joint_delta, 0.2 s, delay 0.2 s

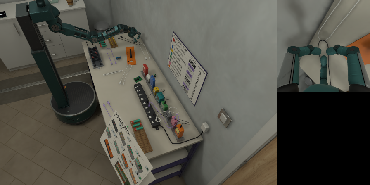R joints 6 53 56 12 -45 167, 795 -48 63, 44 2 -90, -90 -5 -44, 16, tips 0 -17 136, 14 8 136, -14 8 137. Torso joints 565. Base. Camera 193 -1667 1298, 23 60 -77, 94 -35 1

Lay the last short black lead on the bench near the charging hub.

R500503510497487504500t500500501i501500500m500500500 T473
